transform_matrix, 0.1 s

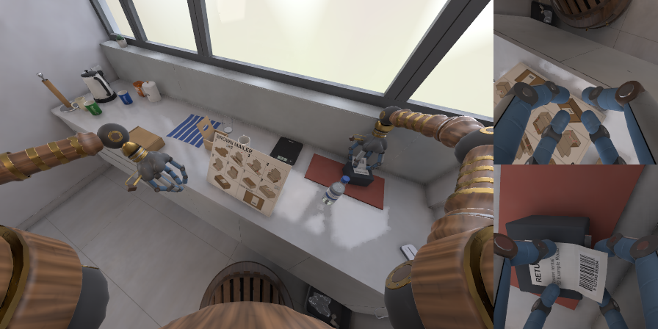R 701 -647 97, -18 4 -98, 55 -83 -13, 74, tips 0 -48 179, 46 0 179, 0 46 179, -46 0 178. L 478 289 223, -12 -49 -86, -55 76 -36, 30, tips 0 25 179, 25 0 179, 0 -25 179, -24 0 179. Base. Head 0 52. Camera 112 0 827, 62 0 -79, 0 -100 0
right matrix: 0.818 0.548 -0.178 0.701 0.562 -0.826 0.038 -0.647 -0.126 -0.131 -0.983 0.097; gripper: 0.074; thumb: 0.000 -0.048 0.179; index: 0.046 0.000 0.179; middle: 0.000 0.046 0.179; ring: -0.046 0.000 0.178
left matrix: -0.829 -0.546 -0.119 0.478 -0.429 0.758 -0.490 0.289 0.358 -0.356 -0.863 0.223; gripper: 0.030; thumb: 0.000 0.025 0.179; index: 0.025 0.000 0.179; middle: 0.000 -0.025 0.179; ring: -0.024 0.000 0.179
base: 0.000 0.000 0.000
head: -0.001 0.900

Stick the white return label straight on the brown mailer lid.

right matrix: 0.819 0.549 -0.167 0.702 0.561 -0.827 0.036 -0.648 -0.118 -0.124 -0.985 0.097; gripper: 0.068; thumb: 0.000 -0.045 0.179; index: 0.043 0.000 0.179; middle: 0.000 0.043 0.179; ring: -0.043 0.000 0.179
left matrix: -0.829 -0.546 -0.119 0.479 -0.430 0.759 -0.490 0.289 0.358 -0.355 -0.864 0.223; thumb: 0.000 0.024 0.179; index: 0.024 0.000 0.179
